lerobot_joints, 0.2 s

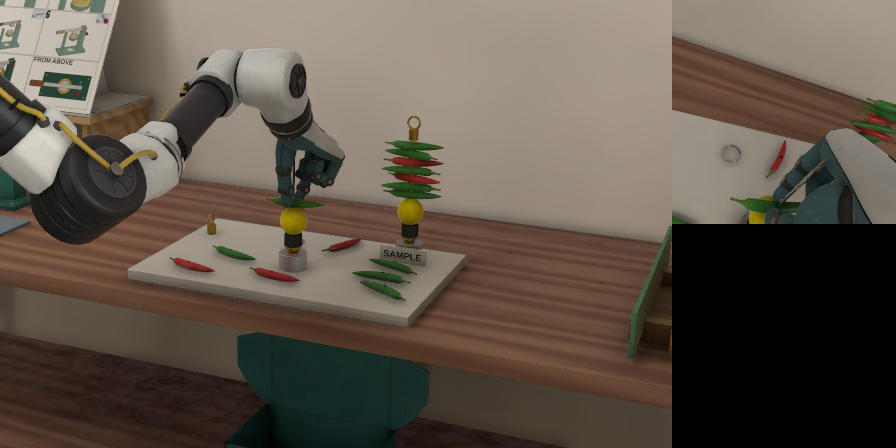R joints 19 37 91 35 -70 23, 539 -438 943, 7 21 -97, 95 -31 0, 0, tips 16 36 124, 16 57 125, 6 45 63, -10 43 56, -22 42 51. Torso joints 401. Base. Camera -836 -1057 1380, 88 36 -30, 38 -92 2
{"j1.pos": 19.4, "j2.pos": 36.7, "j3.pos": 90.7, "j4.pos": 35.3, "j5.pos": -70.3, "j6.pos": 23.0, "grip.pos": 0, "thumb_x.pos": 15.6, "thumb_y.pos": 36.2, "thumb_z.pos": 124.1, "index_x.pos": 15.9, "index_y.pos": 57.1, "index_z.pos": 125.3, "middle_x.pos": 6.2, "middle_y.pos": 45.1, "middle_z.pos": 62.6, "ring_x.pos": -10.5, "ring_y.pos": 43.1, "ring_z.pos": 55.9, "little_x.pos": -22.1, "little_y.pos": 41.8, "little_z.pos": 51.0, "t1.pos": 401.0, "forward.pos": 0.0, "left.pos": 0.0, "turn_left.pos": 0.0}

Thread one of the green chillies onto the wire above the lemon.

{"j1.pos": 19.5, "j2.pos": 36.8, "j3.pos": 90.6, "j4.pos": 35.3, "j5.pos": -70.4, "j6.pos": 23.0, "grip.pos": 0, "thumb_x.pos": 15.5, "thumb_y.pos": 37.2, "thumb_z.pos": 123.5, "index_x.pos": 15.9, "index_y.pos": 56.1, "index_z.pos": 124.8, "middle_x.pos": 6.1, "middle_y.pos": 45.2, "middle_z.pos": 63.1, "ring_x.pos": -10.2, "ring_y.pos": 42.5, "ring_z.pos": 56.0, "little_x.pos": -21.5, "little_y.pos": 41.3, "little_z.pos": 51.1, "t1.pos": 400.9, "forward.pos": 0.0, "left.pos": 0.0, "turn_left.pos": 0.0}
